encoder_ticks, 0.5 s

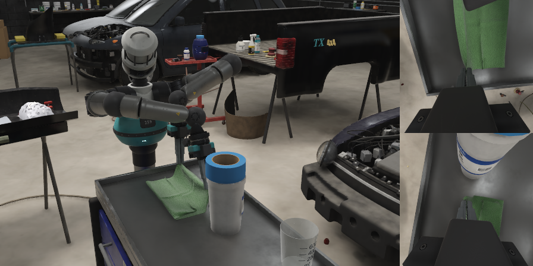R joints 106 5 -108 69 89 -70 61, 554 35 1187, 41 -1 -91, 6 -100 4, 2. L joints 126 28 -116 123 107 -64 86, 328 34 1186, 11 -5 -99, 0 -100 5, 2. Torso joints 413. Camera 1620 -517 1828, -84 41 -36, 44 90 -1
3256,2109,816,2835,3063,1252,2744,2,3482,2365,724,3447,3267,1315,3024,2,413

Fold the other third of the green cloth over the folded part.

3270,2243,776,2966,3003,1278,2756,3,3455,2216,742,3374,3249,1385,3127,3,413
